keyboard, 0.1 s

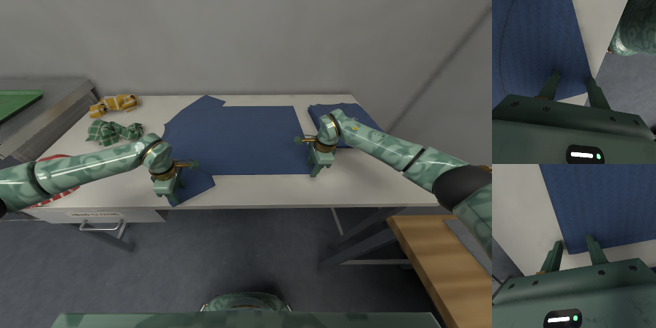R 257 504 399, -1 100 0, -1 0 100, 45. L -234 504 290, 0 100 0, 1 0 -100, 50. Base. Head 0 50. Camera 1319, 0 77 64, 100 0 0

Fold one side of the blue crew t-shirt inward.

R> r1 x1 L> r1
